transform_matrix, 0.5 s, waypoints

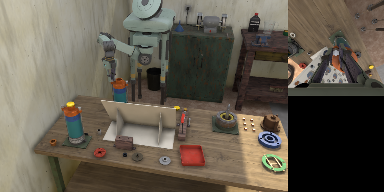R 628 -161 287, 0 0 -100, -82 57 0, 17. Base. Camera 2137 407 1142, -83 -18 -53, -21 98 0
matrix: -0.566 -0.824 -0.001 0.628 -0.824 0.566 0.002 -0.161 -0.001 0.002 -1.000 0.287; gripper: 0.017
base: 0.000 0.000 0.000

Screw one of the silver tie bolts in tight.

matrix: -0.570 -0.822 -0.001 0.628 -0.822 0.570 0.002 -0.161 -0.001 0.001 -1.000 0.287; gripper: 0.032
